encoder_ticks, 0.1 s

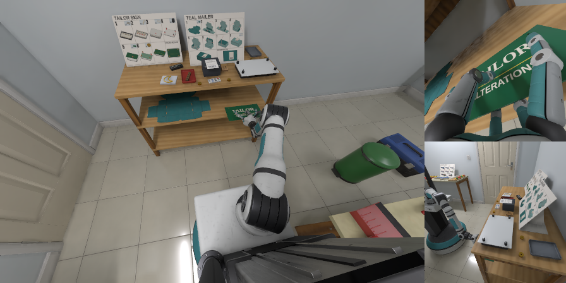R joints 28 77 78 149 54 13, 800 -270 523, 97 -3 -24, -24 1 -97, 26, tips 0 -12 147, 86 -28 146, 14 22 156, -12 22 155, -86 -27 146. Torso joints 427. Base. Head -11 55. Camera 13 171 1363, 56 -11 -82, -20 -98 0
2365,2927,2931,3738,2664,2195,26,0,-12,147,86,-28,146,14,22,156,-12,22,155,-86,-27,146,427,0,0,2048,1917,2676

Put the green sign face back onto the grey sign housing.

2363,2906,2945,3730,2634,2202,25,0,-11,146,85,-27,147,14,20,155,-13,22,155,-85,-28,147,427,0,0,2048,1918,2676
